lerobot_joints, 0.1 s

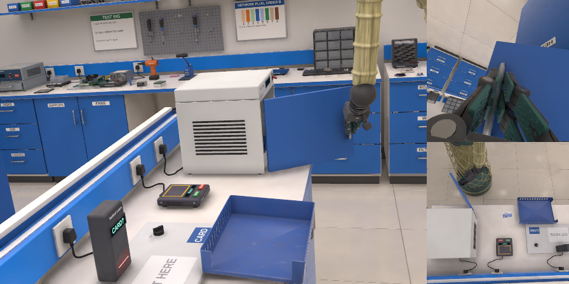R joints 133 -2 -8 134 118 40 -5, 417 -417 145, -36 -64 -68, 88 -48 -1, 9. Torso joints 701. Camera 1772 966 690, -47 -84 -28, -86 51 -9
{"j1.pos": 133.5, "j2.pos": -1.9, "j3.pos": -7.9, "j4.pos": 134.5, "j5.pos": 118.2, "j6.pos": 40.4, "j7.pos": -4.8, "grip.pos": 8, "t1.pos": 701.1}

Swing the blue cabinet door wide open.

{"j1.pos": 133.9, "j2.pos": -1.1, "j3.pos": -1.3, "j4.pos": 130.7, "j5.pos": 127.0, "j6.pos": 46.0, "j7.pos": -5.9, "grip.pos": 0, "t1.pos": 701.8}
